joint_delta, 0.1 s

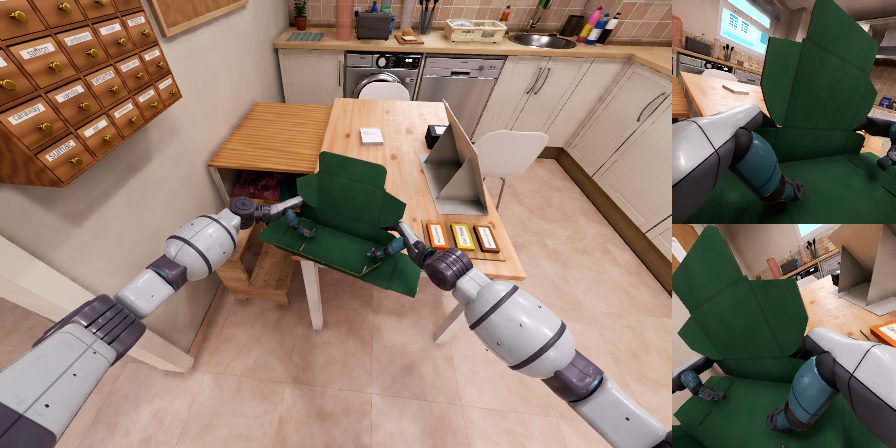R joints 40 41 -38 106 34 -28 76, 704 -81 791, 18 81 -56, 98 -22 0, 80, tips 22 8 153, 30 109 154, 6 108 155. L joints 60 34 -43 67 120 -48 -32, 789 117 767, -20 -78 -60, -87 42 -26, 70, tips 29 -14 154, 30 -103 155, 5 -104 154. Torso joints 466. Base. Head 4 48. Camera 201 6 1424, 67 5 -74, 7 -100 0

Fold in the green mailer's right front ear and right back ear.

R503473498495474485509499t501500500i500498500m500500500 L494495505494502502484501t492501500i500500500m500500500 B500500500 E500500
